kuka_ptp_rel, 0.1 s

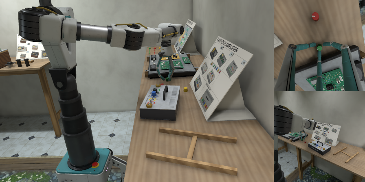R joints 77 -16 -82 46 -109 88 114, 530 260 17, 0 0 -100, -60 80 0, 29, tips 0 -21 199, 18 10 199, -18 11 200. Torso joints 336. Base. Camera 549 -999 471, -16 91 -38, 99 13 -9

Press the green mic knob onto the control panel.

GRIP(29.5)
